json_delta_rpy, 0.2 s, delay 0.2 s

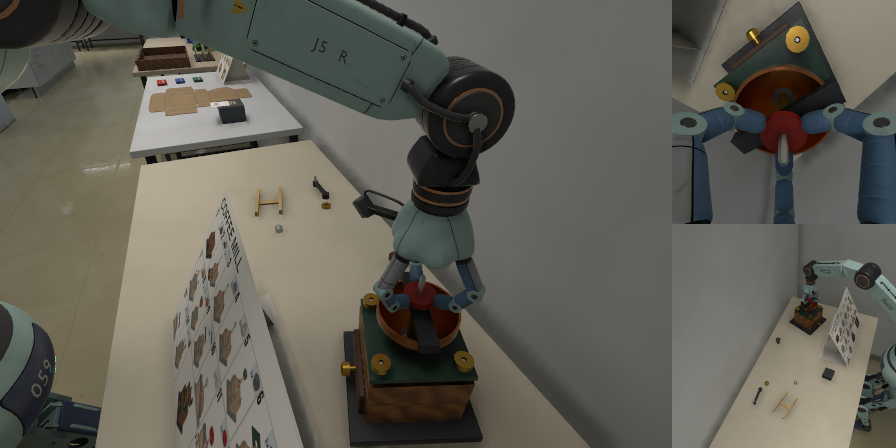R 596 -196 960, 0 1 -100, 99 11 0, 36, tips 0 -26 132, 22 13 132, -22 13 131. Base. Camera 378 -449 1303, 30 76 -57, 93 -37 -1

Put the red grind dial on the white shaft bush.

{"arm": {"grip": 0.30, "thumb": {"thumb_x": 0.0, "thumb_y": -4.9, "thumb_z": 0.6}, "index": {"index_x": 4.6, "index_y": 2.5, "index_z": 1.0}, "middle": {"middle_x": -4.5, "middle_y": 2.6, "middle_z": 1.0}}}
